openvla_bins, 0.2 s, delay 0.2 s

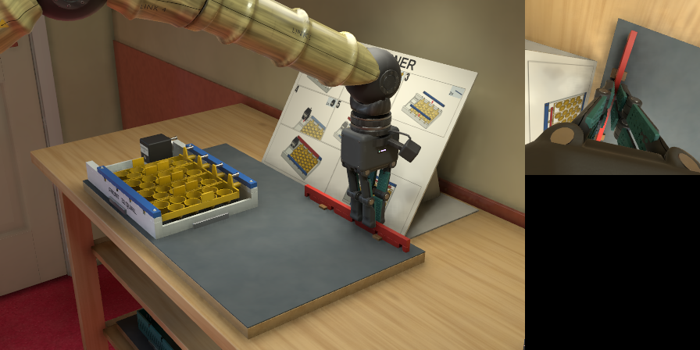R 174 61 1145, 3 92 40, -83 24 -51, 7. Camera 573, -2 -92 -40

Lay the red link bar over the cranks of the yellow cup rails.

128 123 127 128 128 128 0
